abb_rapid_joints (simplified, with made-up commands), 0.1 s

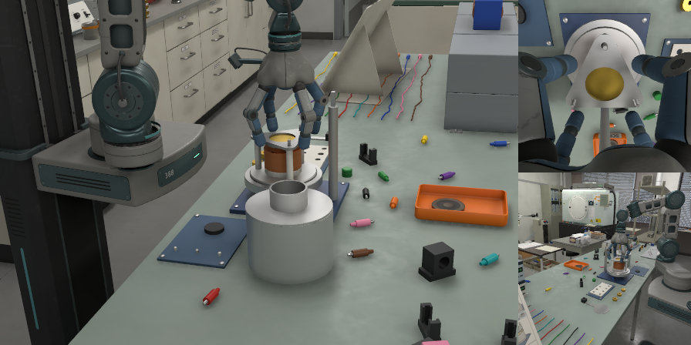R joints 47 -76 -4 121 0 63 -24, 428 17 141, 0 0 -100, 60 80 0, 95, tips 0 -57 157, 57 0 157, 0 57 157, -57 0 157. Torso joints 575. Base. Camera 904 -1099 567, -40 83 -39, 91 42 -4
MoveAbsJ [47.4,-76.1,-3.9,120.8,0.1,62.9,-24.2], v10, fine, tool0;
g_MoveTo 95.4;
Set_thumb [0.0,-57.4,157.2];
Set_index [57.3,0.0,157.4];
Set_middle [0.0,57.0,157.1];
Set_ring [-56.8,0.0,157.3];
Set_torso [574.5];
Set_base [0.0,0.0,0.0];

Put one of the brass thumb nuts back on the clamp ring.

MoveAbsJ [45.7,-77.4,-7.2,119.1,0.2,68.0,-23.1], v150, fine, tool0;
g_MoveTo 92.7;
Set_thumb [0.0,-54.3,157.2];
Set_index [54.2,0.0,157.4];
Set_middle [0.0,54.2,157.1];
Set_ring [-53.8,0.0,157.3];
Set_base [0.2,0.0,0.0];
